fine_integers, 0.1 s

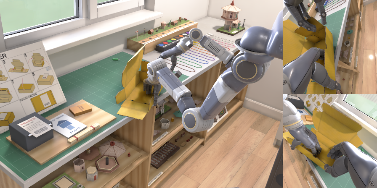R 566 -66 870, -6 24 -97, 85 51 8, 26, tips 16 29 123, 21 69 125, 4 72 125, -10 74 121, -35 70 109. L 541 51 778, -3 5 -100, -66 75 6, 96, tips 16 9 123, 20 -103 125, 1 -108 123, -13 -104 122, -28 -102 103. Base. Camera -199 1167 1572, 51 -70 -50, -78 -62 6
56641,-6636,86976,-14447,-25822,-2775,2640,1564,2900,12300,2077,6911,12463,411,7168,12462,-1036,7429,12143,-3453,7014,10879,54113,5142,77804,11089,-29325,-935,9600,1582,884,12347,2042,-10327,12462,90,-10808,12267,-1255,-10406,12195,-2836,-10228,10347,0,0,0

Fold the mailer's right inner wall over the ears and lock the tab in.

56847,-5277,85559,-15405,-24704,-2483,3362,1514,2234,12387,2077,7067,12517,408,7185,12516,-1179,7165,12146,-2901,7344,10902,53540,5100,76690,10687,-29080,-1541,9600,1534,893,12342,2066,-10230,12500,437,-10340,12490,-1249,-10427,12190,-2828,-10245,10341,0,0,0
